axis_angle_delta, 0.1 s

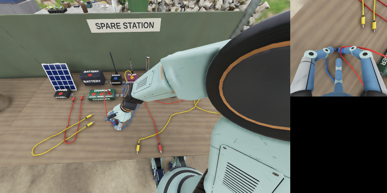R 265 361 51, -13 50 -86, 98 17 -5, 32, tips 0 -24 147, 21 12 146, -21 12 147. Base. Head -3 54. Camera 57 206 581, 58 -3 -81, -5 -100 0

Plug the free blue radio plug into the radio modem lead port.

position: -0.1 0.1 -0.1; rotation: -0.20 -0.45 0.87 17.3; gripper: 3.2; thumb: 0.0 0.0 0.0; index: 0.1 0.1 0.1; middle: 0.0 0.0 0.0
base: 0.0 0.0 0.0
head: -0.1 -0.1
